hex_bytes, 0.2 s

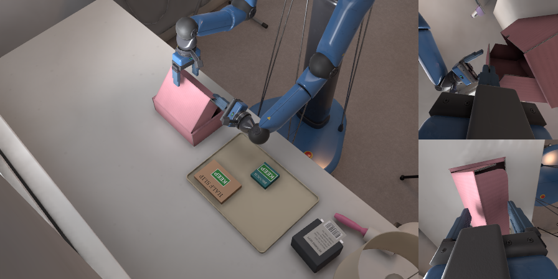R -186 1270 1113, -13 99 -10, 73 16 66, 81. L -75 1304 1033, -66 0 75, -55 67 -49, 2. Base. Camera 1455, -6 84 55, 100 8 0

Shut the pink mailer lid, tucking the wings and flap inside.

6C07FB8757FB7EA80D3A1800800800800800800FFF800800800
